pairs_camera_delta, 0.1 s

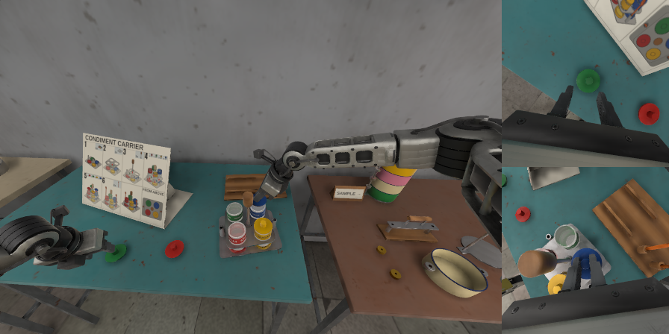R 25 98 570, -44 61 66, 36 -56 75, 16. L -434 243 479, -13 55 83, 94 -21 28, 44. Base. Camera 558, 0 -80 -60

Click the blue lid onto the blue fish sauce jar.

R: position x=+0 y=+3 z=+3 grip=-8 | L: position x=+0 y=+0 z=+0 | base forward=+0 left=+0 turn_left=+0.0
